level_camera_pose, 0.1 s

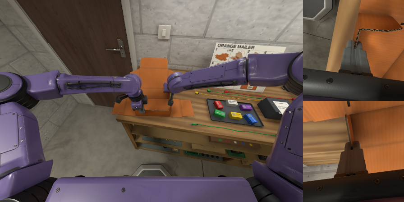R 117 473 455, 2 82 57, -100 1 2, 2. L -53 491 313, 14 99 1, 2 -2 100, 3. Base. Head 0 52. Camera 558, 0 79 61, 100 0 0
R529618364502582557400501502002 L487623328514599501502498600003 B500500500 E500500

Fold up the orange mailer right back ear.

R529620362501558581400501501000 L487623334514599504500496600000 E501499
